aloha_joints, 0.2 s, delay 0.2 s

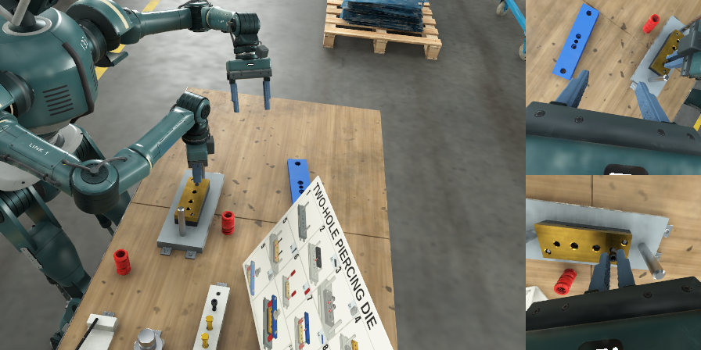R joints 78 6 -83 91 -102 95 -130, 410 54 86, 0 1 -100, -55 83 1, 12. L joints 71 65 -57 110 -85 76 -12, 482 233 212, 31 -44 -84, -81 -58 0, 72. Torso joints 378. Base. Camera 876 -784 925, -24 71 -66, 93 37 6
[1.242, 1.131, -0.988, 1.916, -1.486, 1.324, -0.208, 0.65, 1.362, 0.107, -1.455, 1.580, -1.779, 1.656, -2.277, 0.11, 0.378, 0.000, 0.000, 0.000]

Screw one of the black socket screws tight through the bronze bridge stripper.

[1.242, 1.131, -0.988, 1.916, -1.486, 1.324, -0.208, 0.65, 1.349, 0.108, -1.468, 1.575, -1.793, 1.641, -2.281, 0.00, 0.378, 0.000, 0.000, 0.000]
